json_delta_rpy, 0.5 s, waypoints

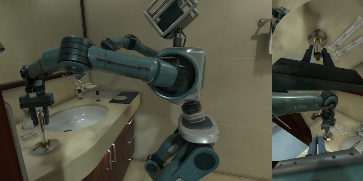R 441 187 308, 43 67 -61, 84 -54 0, 7. L 581 277 125, 1 0 -100, 90 44 1, 32. Base. Camera 57 767 406, 21 -94 -25, -98 -22 -2

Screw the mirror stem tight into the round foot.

{"right": {"position": {"x": 0.0, "y": -0.3, "z": 0.2}, "rotation": {"roll": 0.0, "pitch": -0.1, "yaw": 0.0}, "grip": 0.00}, "left": {"position": {"x": 0.0, "y": 0.6, "z": 0.0}, "rotation": {"roll": -0.1, "pitch": 0.0, "yaw": 8.3}}, "base": {"forward": 0.0, "left": -0.1, "turn_left": 0.0}}
